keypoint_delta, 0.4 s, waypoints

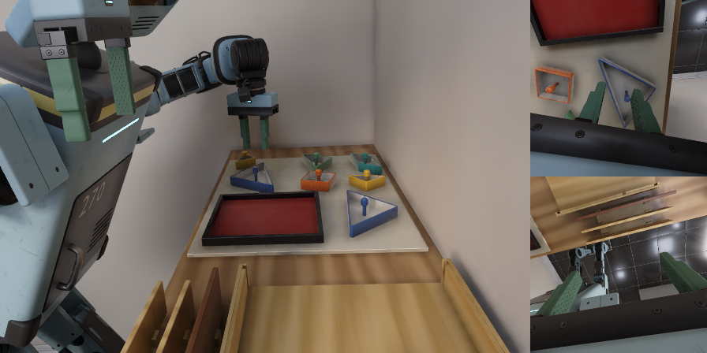R -170 84 471, 0 100 0, -8 0 -100, 110. L -40 285 1086, 1 100 0, -92 1 39, 36. Base. Camera 1315, -2 32 95, 100 6 0

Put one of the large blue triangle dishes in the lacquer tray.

R500500500500500500500500500 L491544563513501518488501481 B500500500
